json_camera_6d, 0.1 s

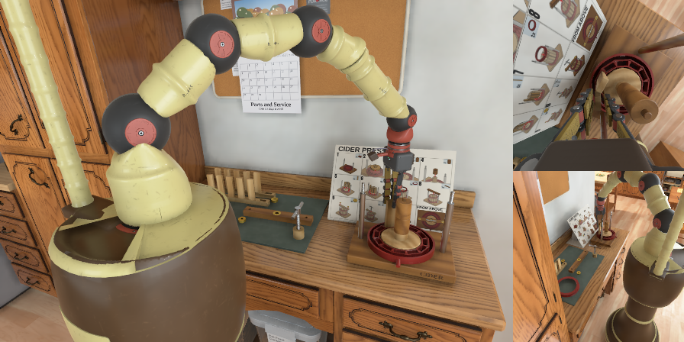R 453 96 1046, 8 91 40, 10 39 -92, 22. Base. Camera 699, -9 -92 -39
{"arm": {"position": [0.453, 0.096, 1.046], "rotation": [0.992, -0.113, 0.060, 0.100, 0.388, -0.916], "gripper": 0.022}, "base": [0.000, 0.000, 0.000]}

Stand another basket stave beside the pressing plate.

{"arm": {"position": [0.444, 0.074, 1.041], "rotation": [0.992, -0.113, 0.060, 0.100, 0.388, -0.916], "gripper": 0.028}, "base": [0.000, 0.000, 0.000]}
